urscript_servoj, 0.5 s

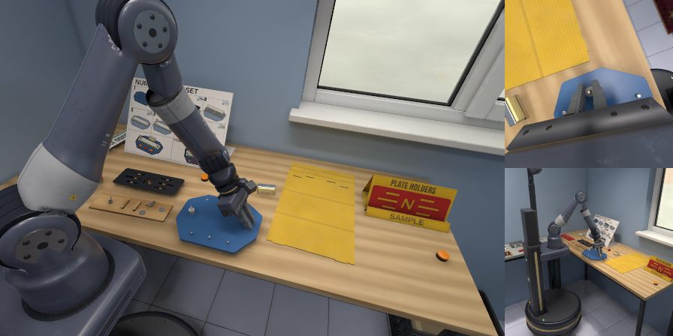R joints 32 45 106 -61 29 -61, 368 -300 840, -4 -47 -88, -100 9 0, 16. Torso joints 515. Base. Camera -136 -410 1426, 78 17 -60, 25 -97 5
servoj([0.5522, 0.7926, 1.8536, -1.0710, 0.4999, -1.0712])
rq_move(219)
set_torso([0.515])
set_base([0.000, 0.000, 0.0000])

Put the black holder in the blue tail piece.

servoj([0.5545, 0.7918, 1.8554, -1.0658, 0.4946, -1.0773])
rq_move(193)
set_base([0.000, 0.000, -0.0004])
